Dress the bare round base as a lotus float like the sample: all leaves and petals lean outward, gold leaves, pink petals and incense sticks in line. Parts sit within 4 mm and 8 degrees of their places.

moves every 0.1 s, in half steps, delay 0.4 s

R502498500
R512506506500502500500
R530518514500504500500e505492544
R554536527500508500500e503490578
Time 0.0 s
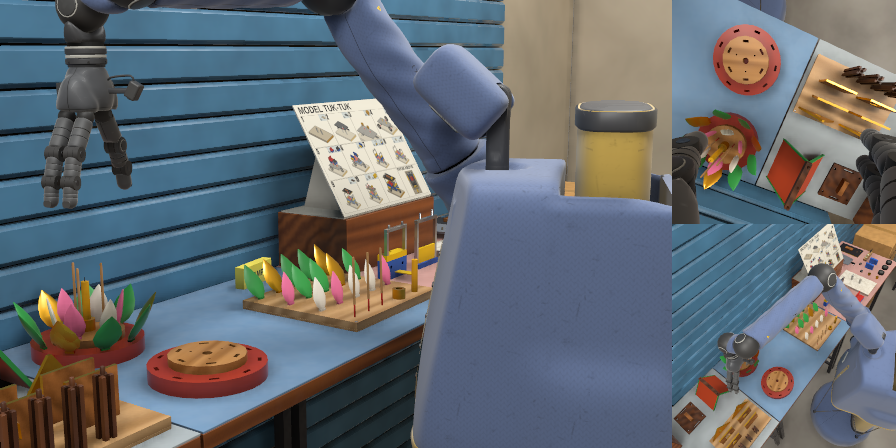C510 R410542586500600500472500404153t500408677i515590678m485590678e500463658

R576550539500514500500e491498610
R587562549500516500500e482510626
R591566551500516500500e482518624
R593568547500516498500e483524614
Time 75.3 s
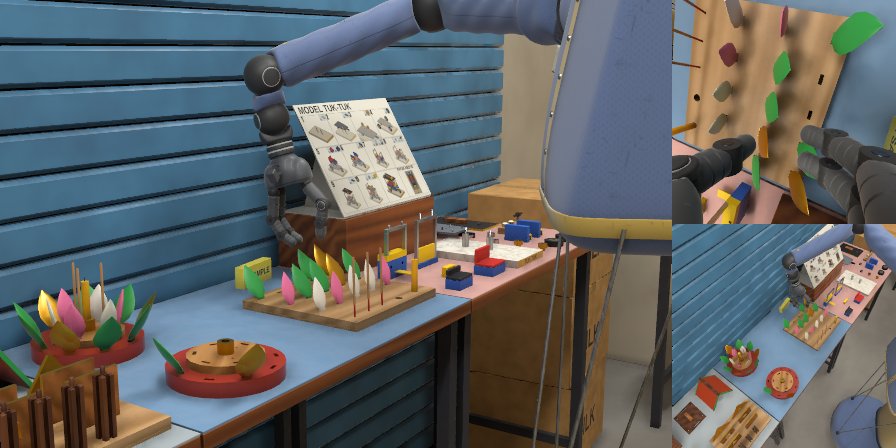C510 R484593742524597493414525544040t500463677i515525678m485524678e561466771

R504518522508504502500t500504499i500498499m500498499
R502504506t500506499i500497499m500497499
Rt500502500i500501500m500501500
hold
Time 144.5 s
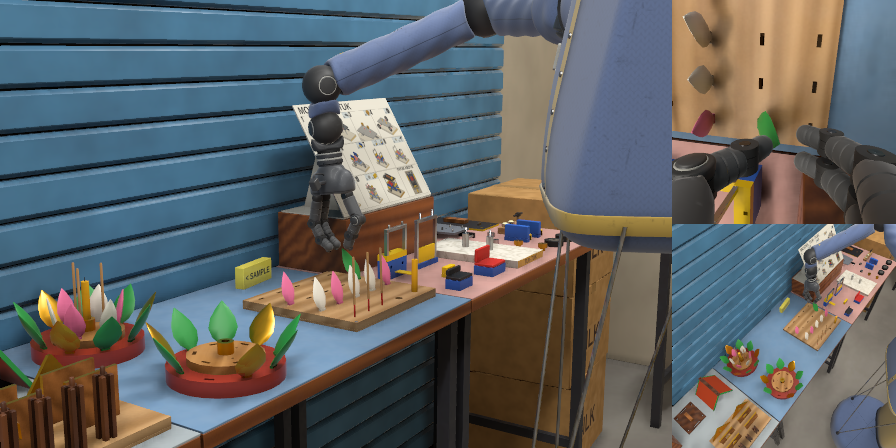C510 R504601754511599492419514558023t500477676i515522678m485522678e590469780

R516526488492500488500t500502501
R512516492494500492500t500500502i500498501m500498501
R506506494t500502501i500496501m500497501
Rt500504500i500496500m500496500
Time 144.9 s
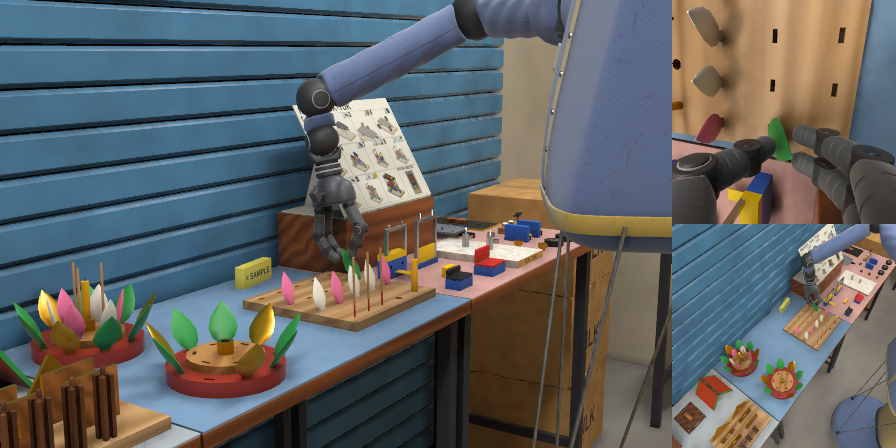C510 R508608751522596484422527556012t500483675i515516677m485517677e582472778

Rt500504500i500495500m500496500
R502496498t500499500i500498500m500495500
Ri500499500m500499500
Rt500506498i500496498m500497499
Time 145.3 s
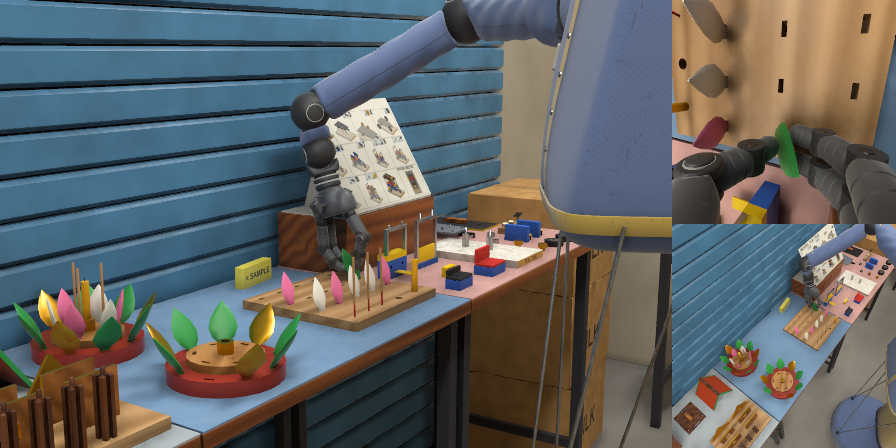C510 R509612750526594481423533555008t500484676i515514678m485515678e579473777

R502496498t500512495i500492496m500495497
R502488498t500516493i500490495m500492496
R502480498t500514494i500490496e496488498
R502472498m500491496e498486498
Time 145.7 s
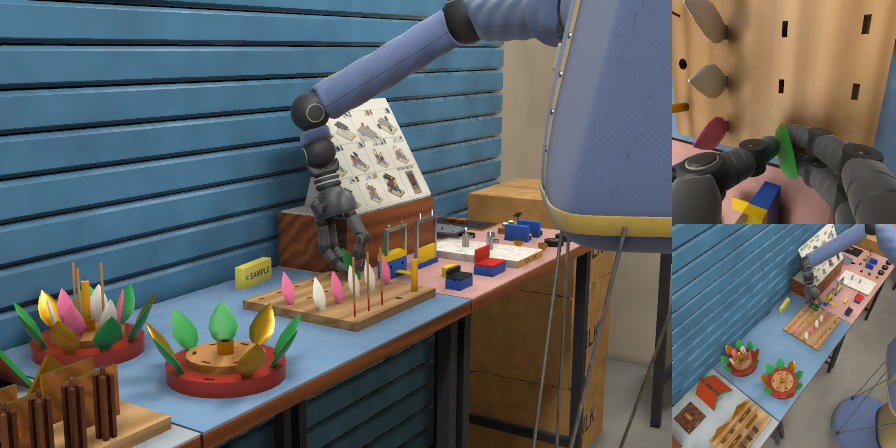C510 R509612749526595481423533555005t500484677i515511679m485511678e579473777

R500464496500498500500e502490500
R496454482500494500500
R490442462498488502500
R477442430498478504500
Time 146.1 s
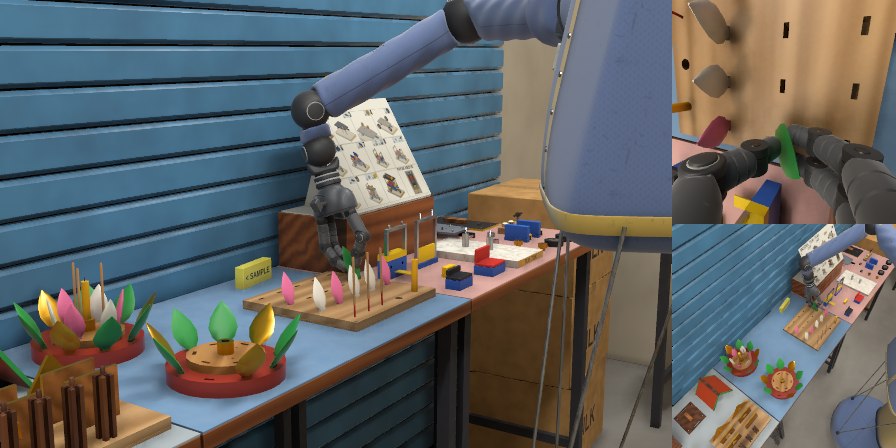C510 R510610750526594481423533555002t500487676i515510678m485511677e580472777

R467448400498468506500e448474483
R461452382498462506500e432470477
R461452380498460506500e430472475
R463452380498460506500e424474469
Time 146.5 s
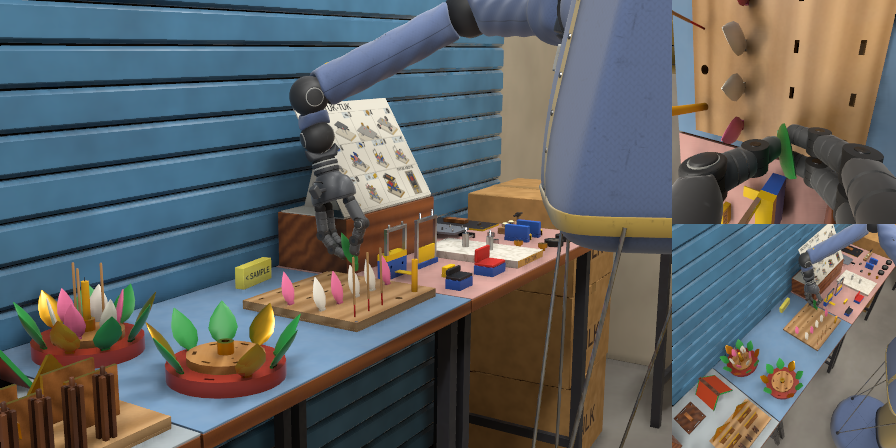C510 R508601746526595481420532551001t500487676i515510678m485511677e581469777

R463452380496460506500e420468463
R461458380496460506500e413470455
R459466378498460504500e405476449
R458476374498460504500e397482439
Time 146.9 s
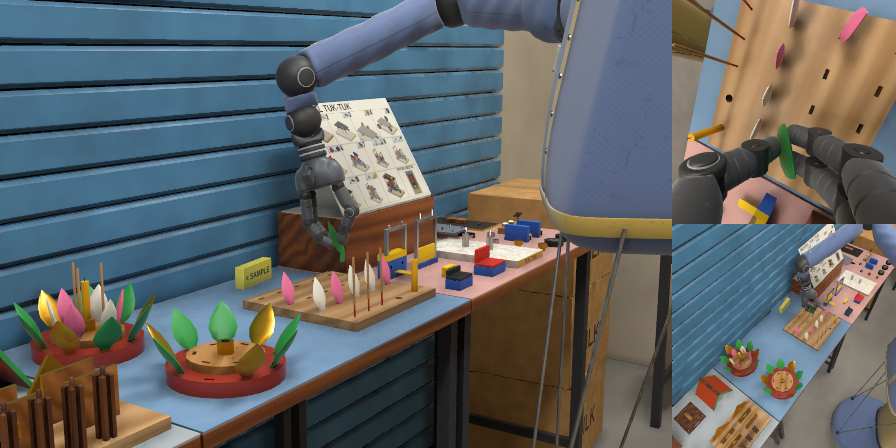C510 R500591724525596488408528528001t500487676i515510678m485511677e568463773

R458486372496458504500e395482429
R460494372496458502500e395488423
R460496374498458502500e397494417
R458496374498458502500e397490405
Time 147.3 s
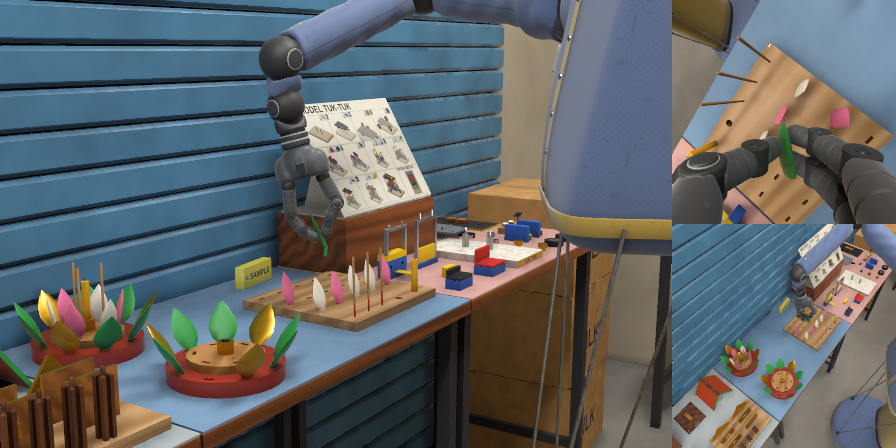C510 R490582696524597495403524496001t500487676i515510678m485511677e543455760

R458496374498458502500e403488399
R458496372498458502500e407494393
R460498372498458502500e413500389
R460504374498458500500e417498379
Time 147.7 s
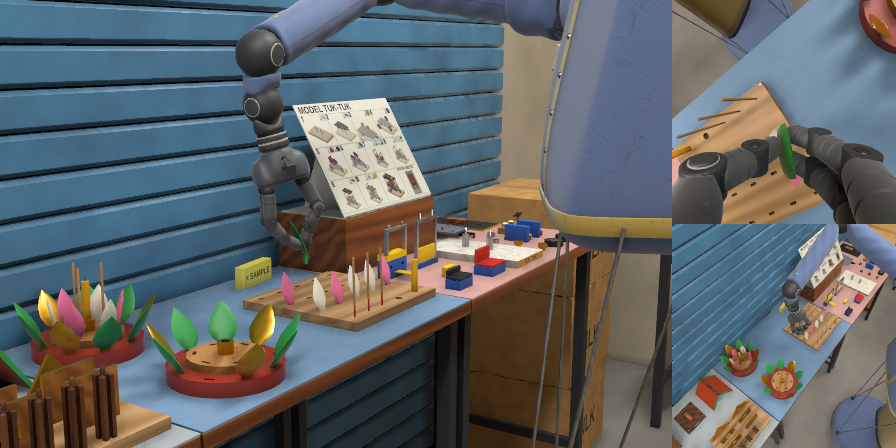C510 R480581669523597501409522465001t500487676i515510678m485511677e519451741

R460512374500458498500
R458520376500460498500
R460528376500460498500e436518371
R463534378498460498500e442522361
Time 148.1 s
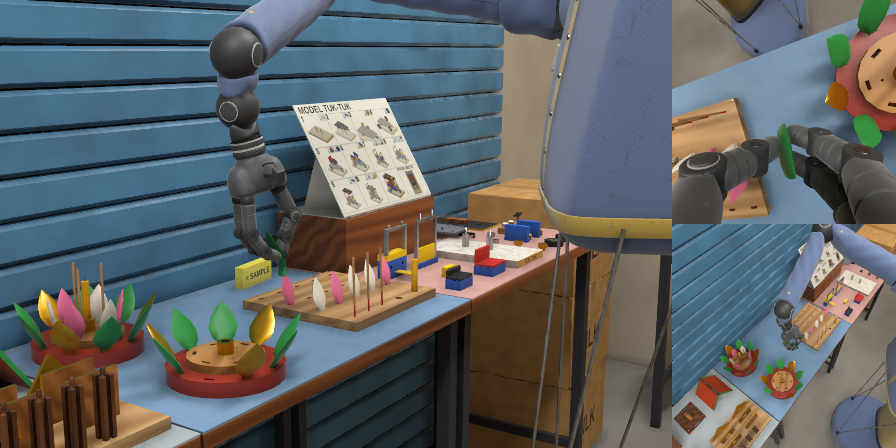C510 R472581646522597507422521441001t500487676i515510678m485511677e504450722

R463538380500460498500e450526361
R461542380500460498500e458530356
R463542382500460498500e468528358
R467536392500464498500e476530364
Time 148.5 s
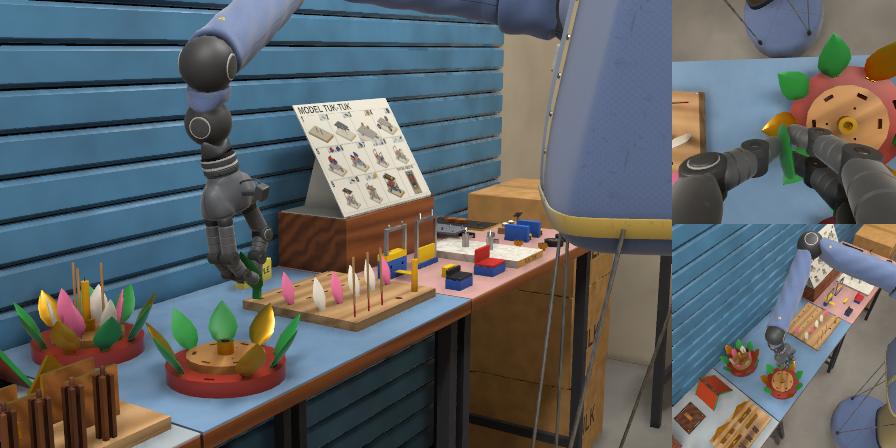C510 R462586620521597513444523421001t500487676i515510678m485511677e488452693

R471530410500470498500e487526386
R481530442500480498500
R492530468500488500500
R496516490
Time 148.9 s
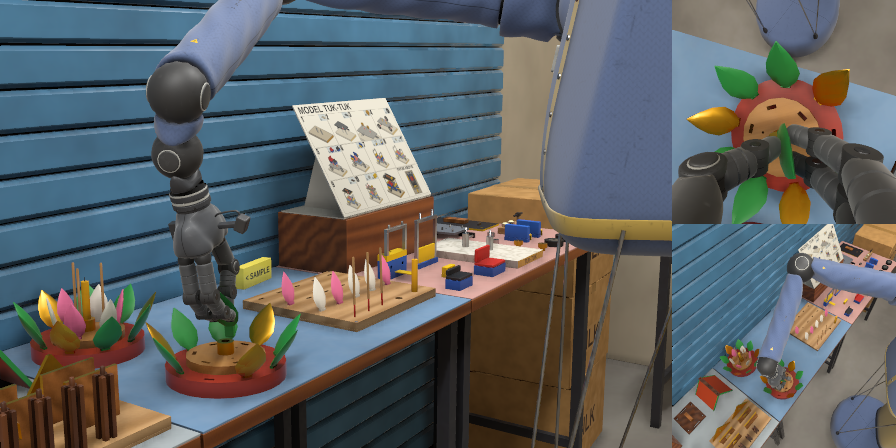C510 R453596592519596520474525407001t500487676i515510678m485511677e477458655

R500506498
hold
hold
R502506502498502502500
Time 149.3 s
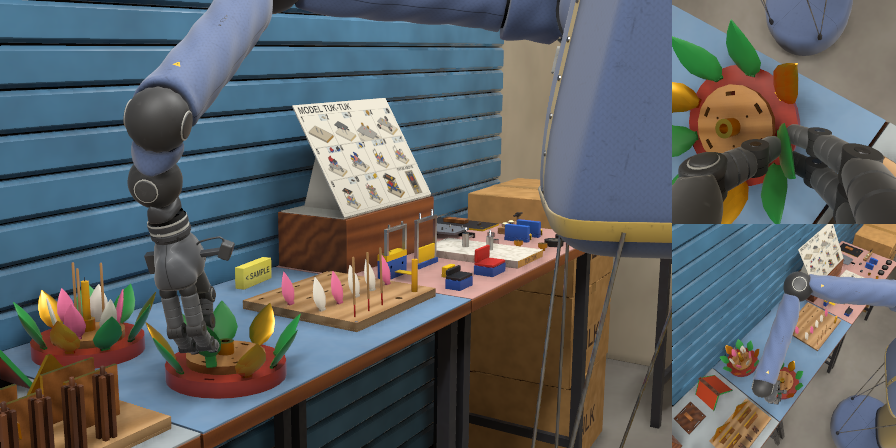C510 R449602581519596523486526404001t500487676i515510678m485511677e476462644

R500514502496504502500
R500514502
R500508500
R500504502
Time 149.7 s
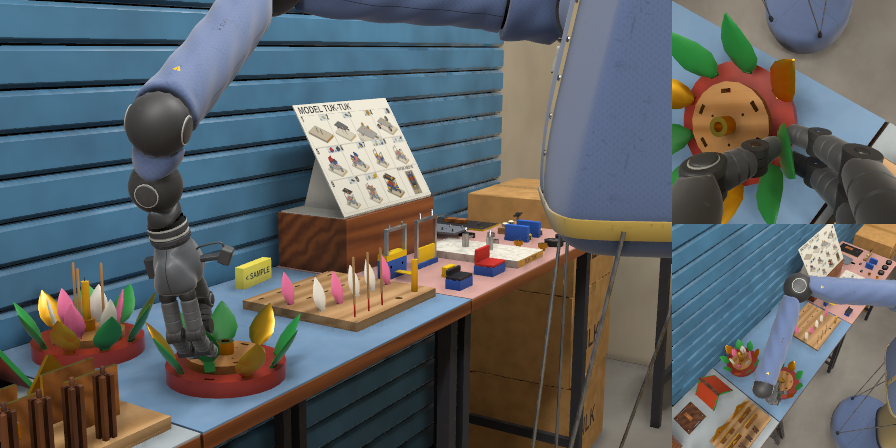C510 R449603581518596523487525404001t500487676i515510678m485511677e476463643

R498502502
R502502496508500506500
R510504490518500512500
R512506482522500516500
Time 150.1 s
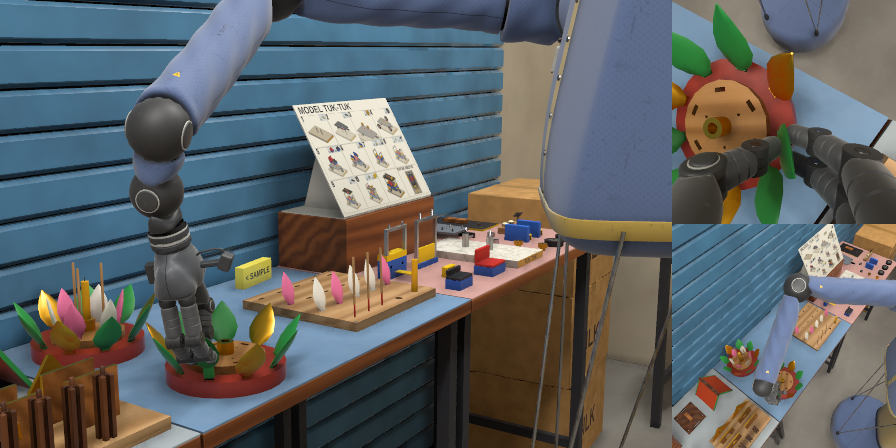C510 R448606582518596521485523404001t500487676i515510678m485511677e476465646

R512508482522500516500
R508506488514500510500
hold
R502498500
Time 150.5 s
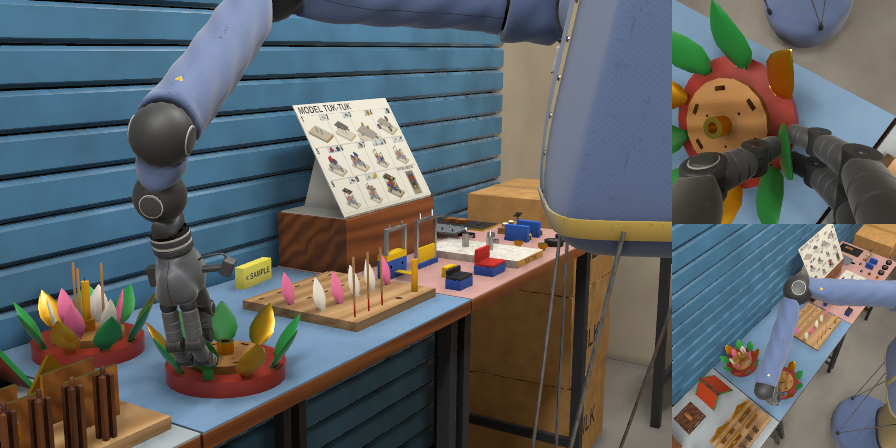C510 R448607582514596526484528405001t500487676i515510678m485511677e476465641

hold
hold
hold
R502502498
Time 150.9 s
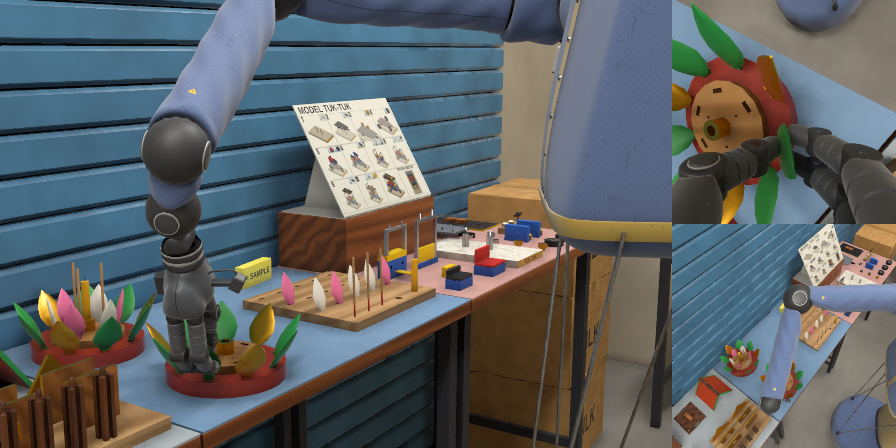C510 R449608580507593536481537409001t500487676i515511678m485511677e476466631

R502504498t500509496i500493497m500494497
R502506498t500503499i500497499m500498499
R502504498t500499500i500501500m500501500
R504502500t500498500i500502500m500502500
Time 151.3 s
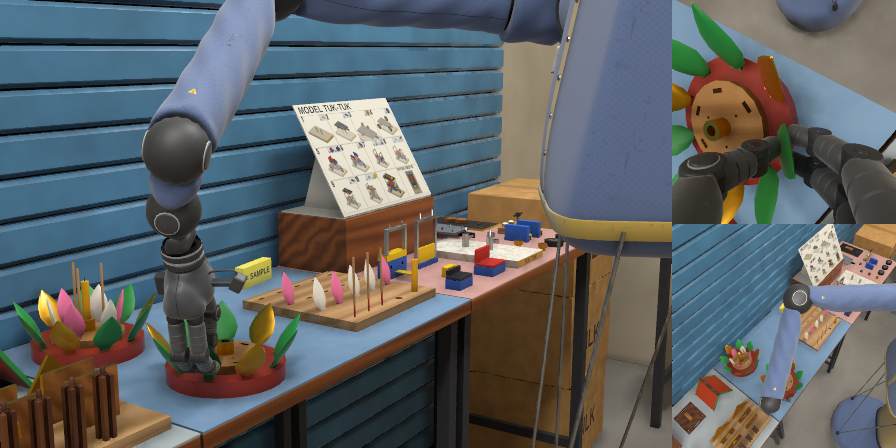C510 R449608580507593536481537409001t500487676i515511678m485511677e476466631

Rt500497500i500503500m500503500
Rt500496500i500504500m500504500
Rt500491500i500509500m500508500
R500498498t500493500m500507501
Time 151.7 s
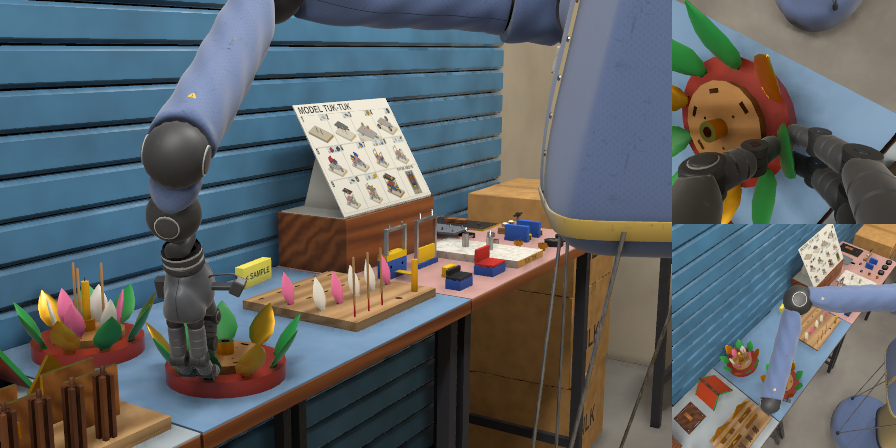C510 R449610580507593536481537409003t500486676i515511678m485512677e476467631

Rm500506501
R502496498
R502488494496500502500
R500478490492500502500
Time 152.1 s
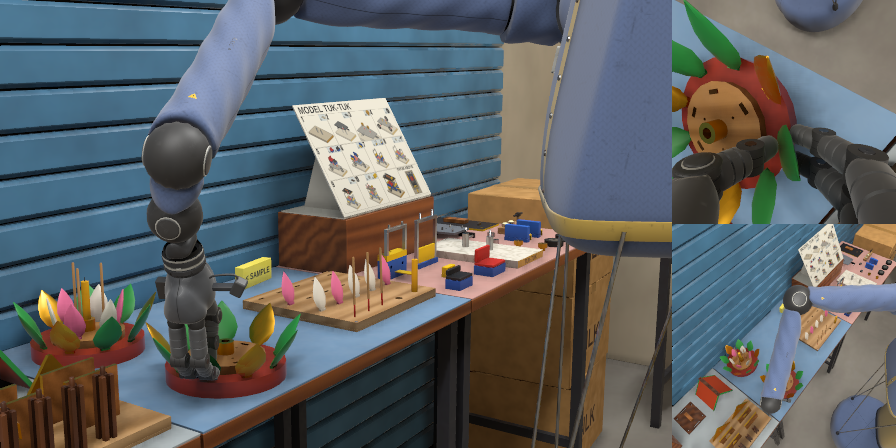C510 R450610580507593536481537409013t500481676i515516678m485516677e476467631

R500468486486500502500e500474532
R500460484482500502500e501468546
R498450478478500504500e501472562
R498446482476498504500e503472576
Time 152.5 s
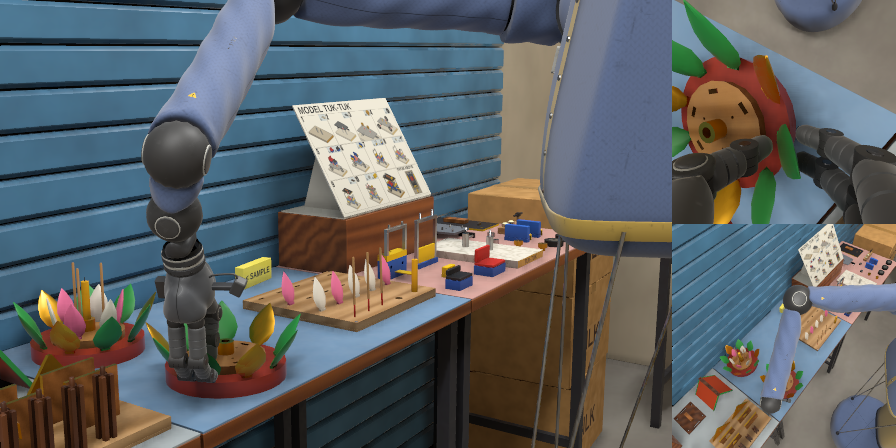C510 R450609579507593535481535408023t500477676i515522678m485521678e476466632

R506450516478490500500
R513454558482482498500e513460610
R519468596484476498500e524452630
R523484618484472496500e532464646
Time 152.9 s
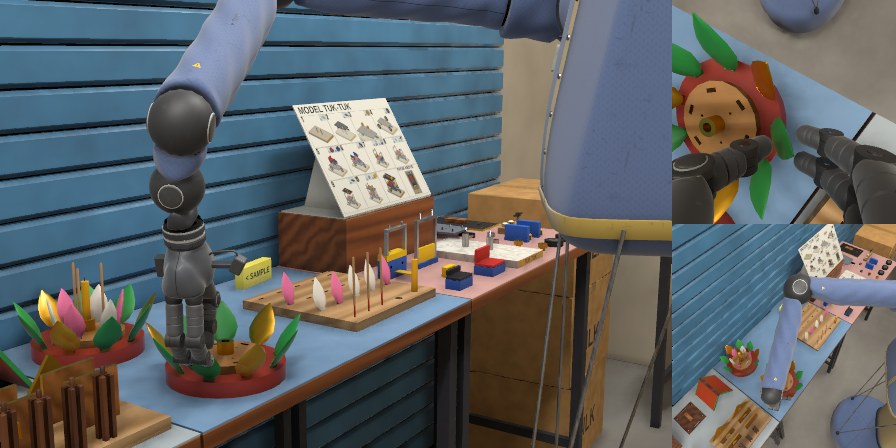C510 R449600575504598521481522404023t500476676i515522678m485522678e476458645

R526494626482470496500e540484658
R524498626482470498500e550488661
R526500626482470500500e560492659
R528500626482468500500e570496657
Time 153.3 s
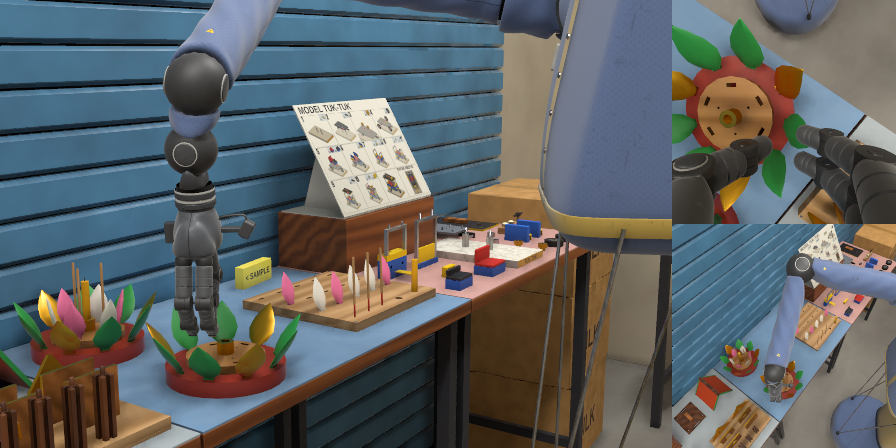C510 R451593585502599510492511401023t500476676i515522678m485522678e479450663

R526500628482468502500e578504649
R526500630482468502500e588506645
R526502630482470502500e596508639
R526504630482470504500e602512631
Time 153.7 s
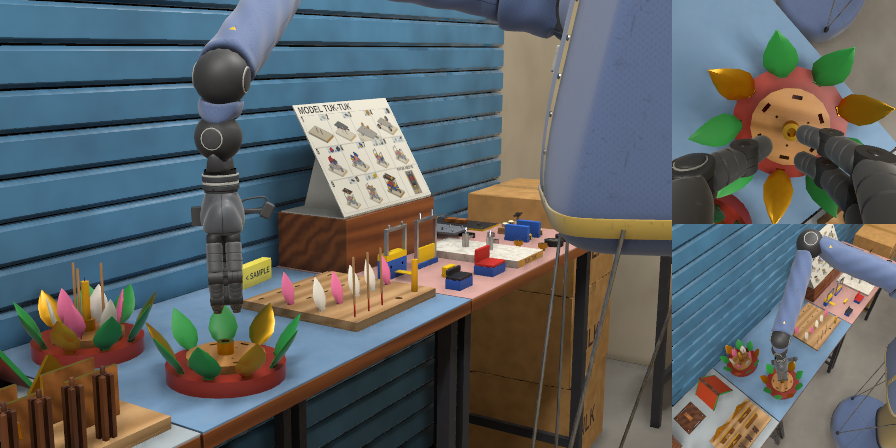C510 R457593615502600496517496402023t500476676i515522678m485522678e494446705

R526504632482468506500e605514619
R528504632482468508500e611516611
R528506634482468510500e615520603
R526506636482468510500e613522591
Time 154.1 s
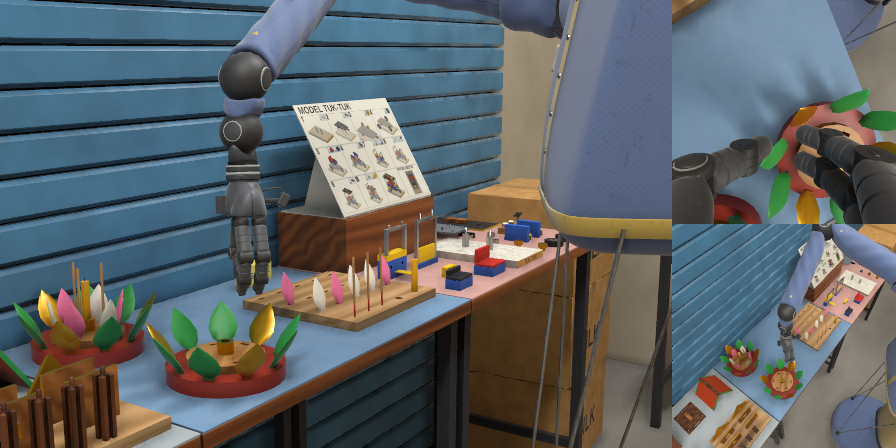C510 R462593639502599485537485408023t500476676i515522678m485522678e509446727

R526508632482470510500e605520575
R526510624484472510500
R521510606486476510500e585536555
R515518574490482508500e561550541
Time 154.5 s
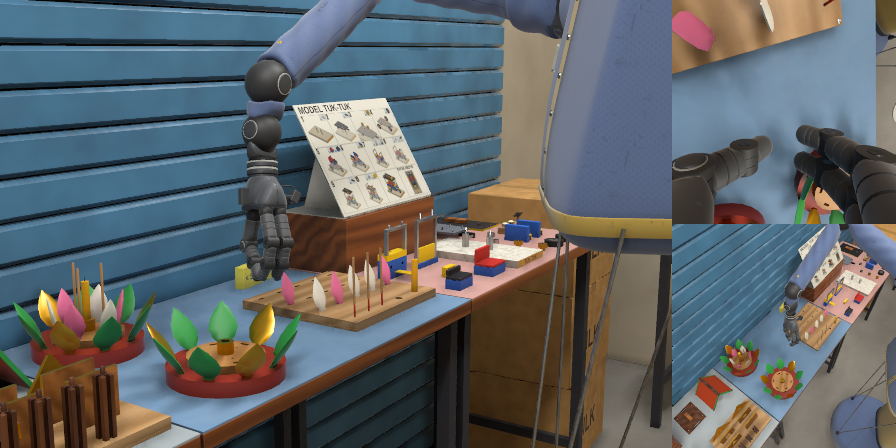C510 R467595668501596472559477423023t500476676i515522678m485522678e533448752

R511522544496488506500e530548522
R504514516e508528508
hold
hold
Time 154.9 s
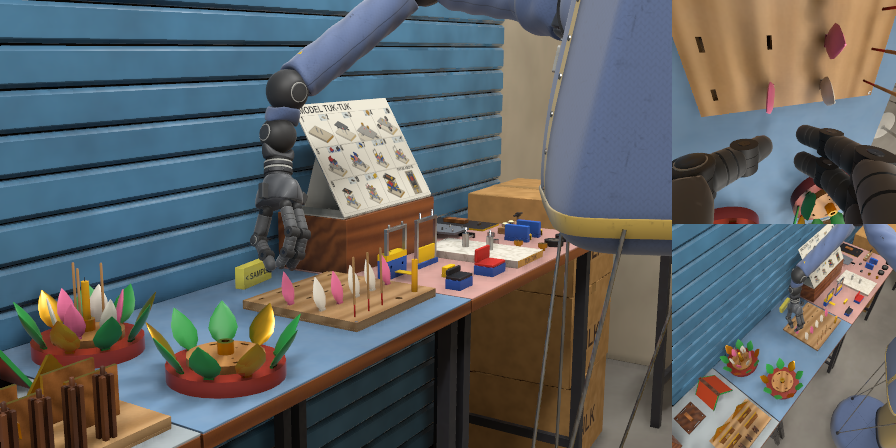C510 R473597696500591459576473441023t500476676i515522678m485522678e558456768

hold
R504508496t500504500i500495500m500495500e500524502
R506522494e504544506
R510536492t500504500e504554506
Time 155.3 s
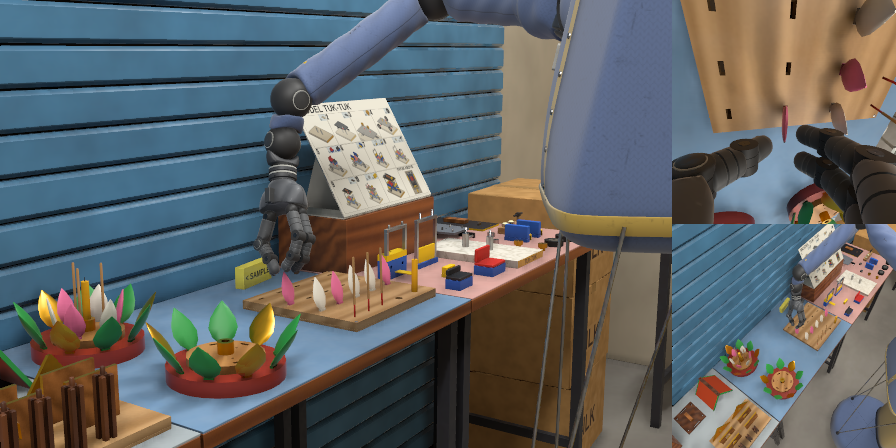C510 R474600700500591458579474444023t500476676i515522678m485522678e559459769

R510540490498500498500i500498499m500498499e498550504
R510536490t500506498i500495498m500495498e500550504
R508526492500500500500t500504500i500495500m500495500e506546506
R506514496m500497501e508534506
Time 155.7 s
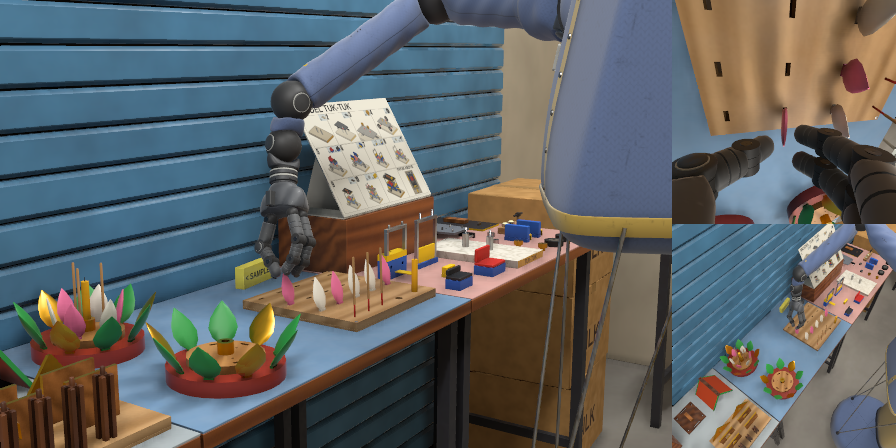C510 R474604699500591458579474444016t500480676i515518678m485518678e560466770

Rt500502501i500497501m500497501e502512502
Rt500503501i500496500m500496500
Rt500504500i500495500m500495500
R502498498t500499500i500500499m500498500
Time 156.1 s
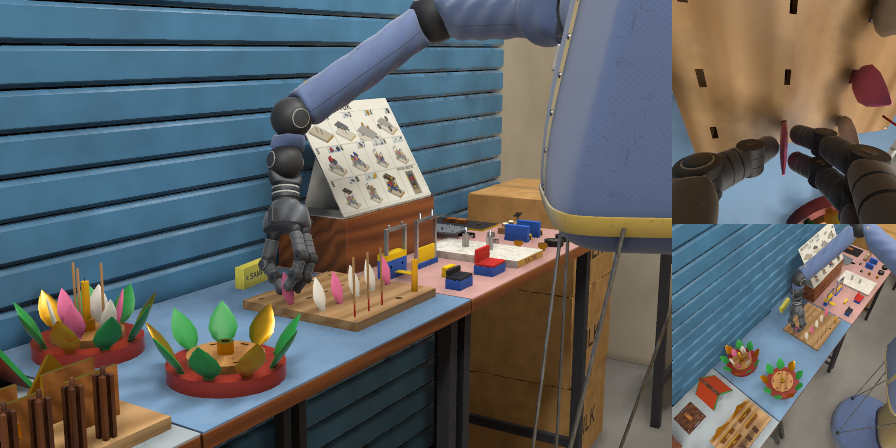C510 R476611698502591458579473445008t500484675i515514677m485514677e560473771

Rt500505497i500496498m500496498
Rt500510495i500492496m500493496
R502490498t500514494i500489496m500490496
R500480498m500491496e508508504
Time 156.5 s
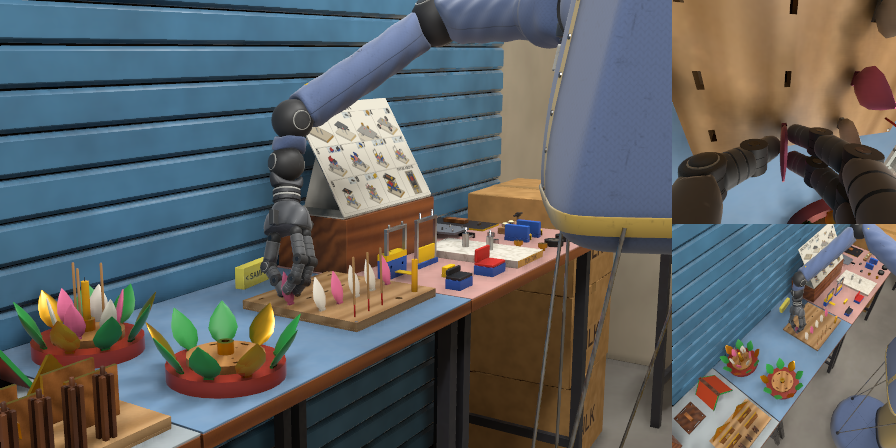C510 R476612698501591458579473445004t500486677i515512679m485511678e561474771

R500470498e516516506
R502464496m500491496
R498452484500498502500
R490440464500494502500
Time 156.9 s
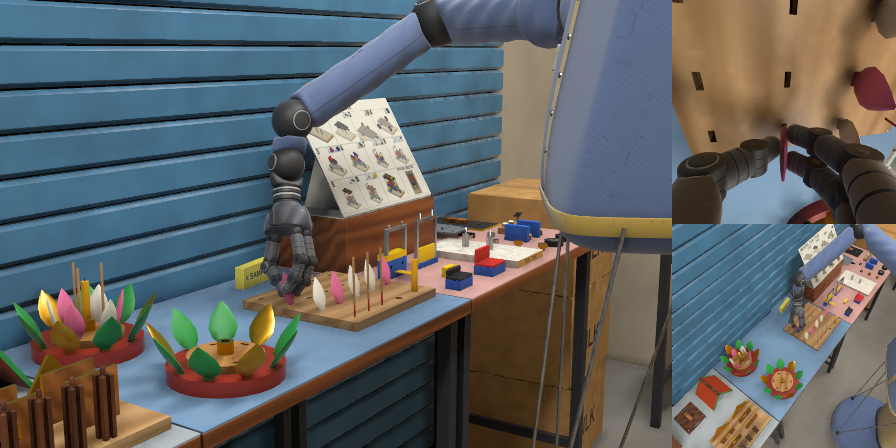C510 R476611698501591458579473445002t500486676i515511678m485510678e561474771

R475434432498486502500
R465438404498482504500e438476473
R459446386498480506500e424476463
R459452382498478506500e417480457
